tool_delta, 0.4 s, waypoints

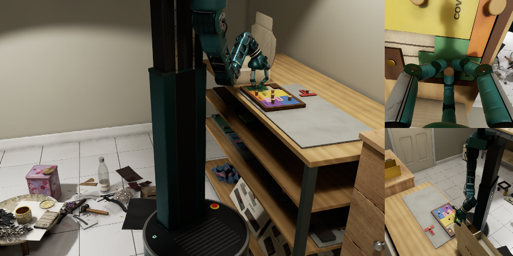R 320 634 1848, 1 100 0, -99 1 16, 9, tips 0 -13 152, 11 6 152, -11 6 152. Base. Camera 675, 0 42 91, 100 1 0

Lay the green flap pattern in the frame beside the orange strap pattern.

R500500495500500500518t500488500i510506500m490506500 B500500500
